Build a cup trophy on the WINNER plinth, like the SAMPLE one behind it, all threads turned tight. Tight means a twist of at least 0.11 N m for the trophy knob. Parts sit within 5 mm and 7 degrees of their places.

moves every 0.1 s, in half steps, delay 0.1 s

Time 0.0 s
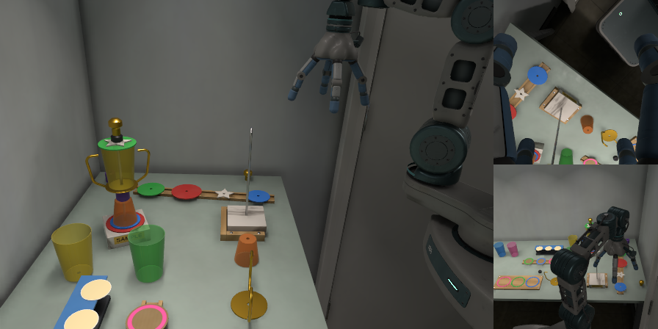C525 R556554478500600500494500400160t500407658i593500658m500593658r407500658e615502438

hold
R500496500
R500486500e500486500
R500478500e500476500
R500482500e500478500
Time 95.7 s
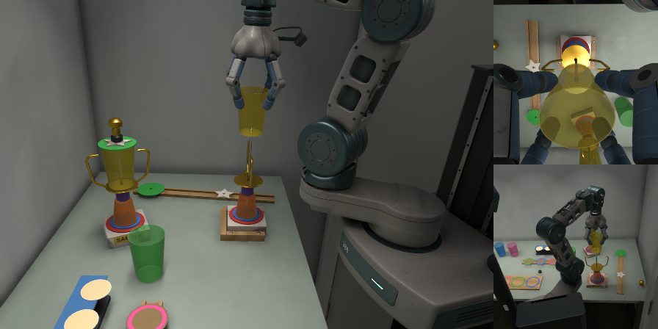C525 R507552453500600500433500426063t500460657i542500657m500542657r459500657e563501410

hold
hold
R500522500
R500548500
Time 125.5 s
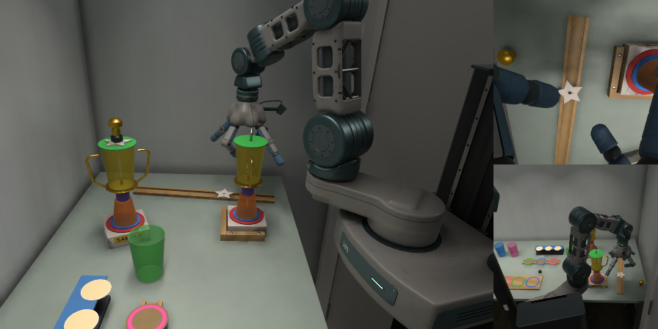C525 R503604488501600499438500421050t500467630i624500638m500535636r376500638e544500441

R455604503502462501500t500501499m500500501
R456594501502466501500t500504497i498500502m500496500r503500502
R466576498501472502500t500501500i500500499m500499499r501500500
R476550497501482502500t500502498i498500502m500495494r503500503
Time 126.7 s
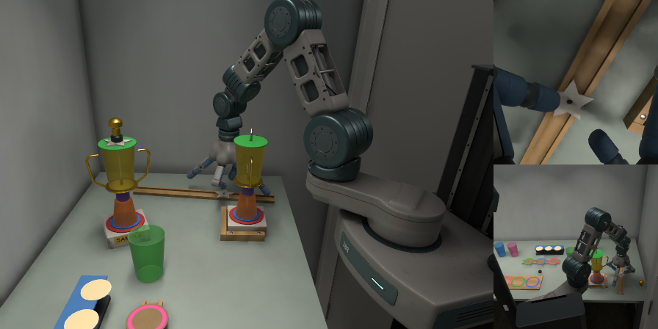C525 R493631489500600500466500406046t500467628i624500638m500532627r376500638e526510457

R498538501
R500532500
R501524502
R502514499
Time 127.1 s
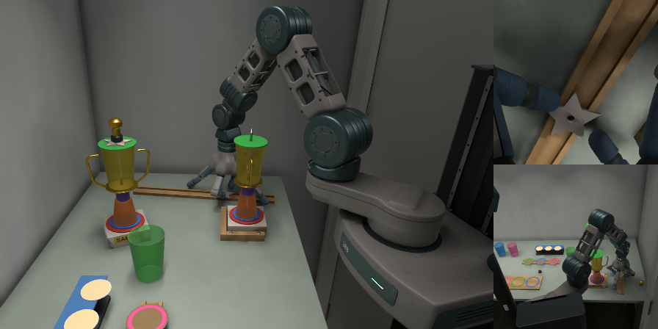C525 R492639489500600500465500406046t500467628i624500638m500532627r376500638e522515461

hold
Ri501500499r499500499
Ri502500498r499500499
Rr501500500
Ri499500500r501500501
Rt500505499i499500501m500495500
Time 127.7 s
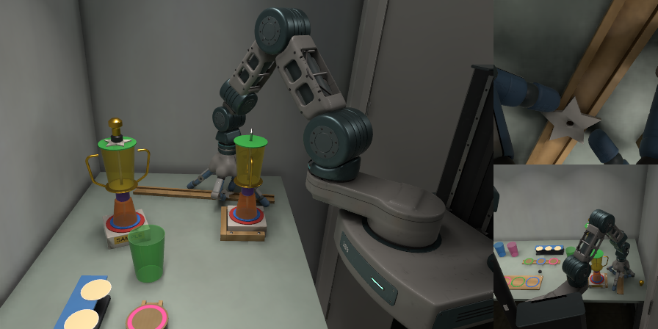C525 R492640489500600500465500406046t500467628i625500637m500532627r375500637e521515461

hold
Rt500505499m500495500
Rt500505500m500495500
Rt500505500m500495500
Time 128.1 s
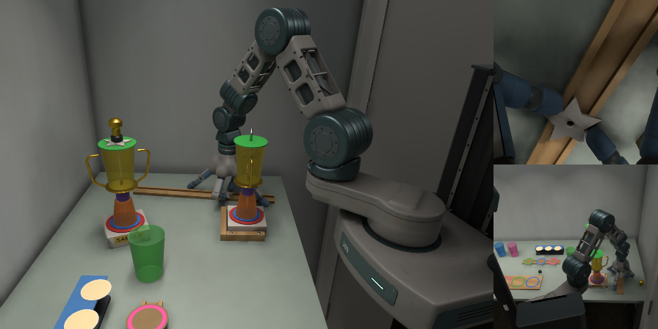C525 R492640489500600500465500406036t500472627i625500638m500528627r376500638e522515461

Rt500500499m500499500
Rt500501498i498500502m500497497r502500502
Rt500502497i494500505m500496496r505500505
R500498500500502500500i493500506r507500506
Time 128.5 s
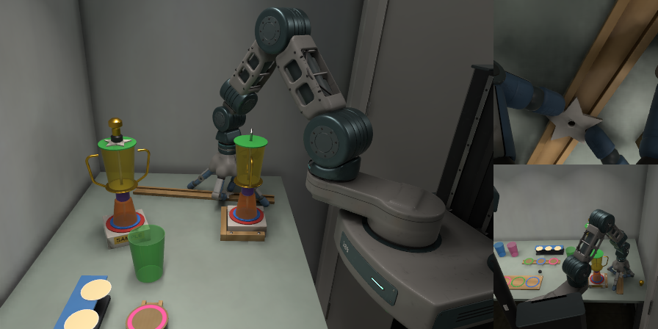C525 R492640489500600500465500406034t500473627i624500638m500526628r376500638e522515461

R500492500r508500506
R500484500t500502499i493500505r507500506
R500476500i493500505m500499500r507500505
R500466500i493500505m500499500r507500505
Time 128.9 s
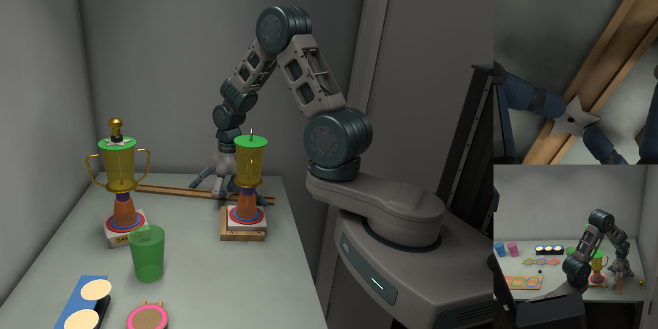C525 R492638489500600500465500407029t500475626i617500644m500523625r383500645e523513460

R500446500t500501499i493500505r507500505
R500426500500498500500t500504501i510500492m500497502r489500491
R499406498
R501394496498496501500t500504501m500497502
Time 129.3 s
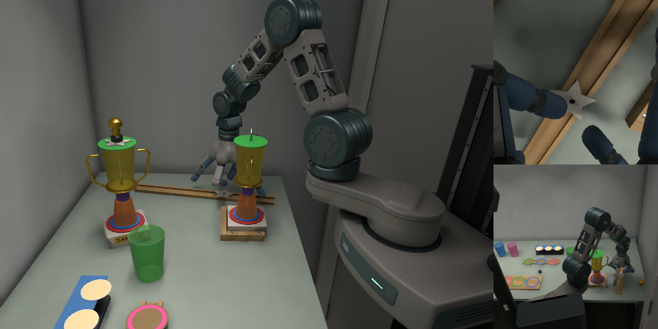C525 R492627489500600501465501406026t500477626i613500647m500522625r387500647e527508455

R503390489t500505500m500496501
R505418488499498498500t500505500m500496500
R503464491499498498500t500505500m500495500
Rt500505500m500495500
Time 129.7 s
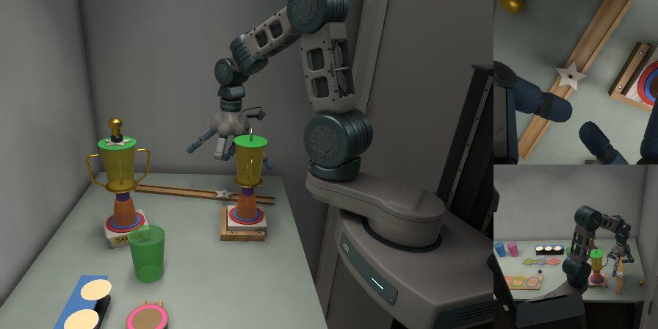C525 R493607488499600501467500406016t500483627i623500639m500518627r376500638e537502446

R500502500t500505500m500495500
Rt500505500m500495500
Rt500505500m500495500
Rt500492500m500508500
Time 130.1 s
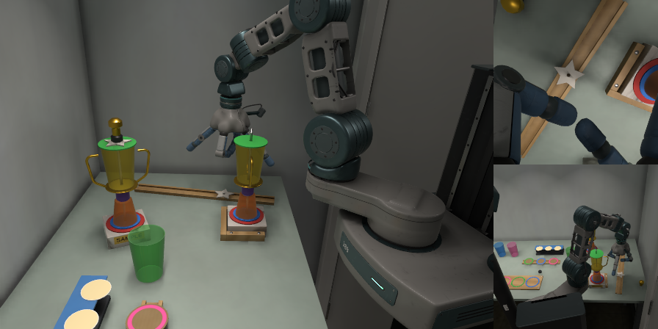C525 R493606487500600500467500405002t500490627i624500638m500511627r376500638e537502445

Rt500479500m500521500
Rm500521500
Rt500486501
hold
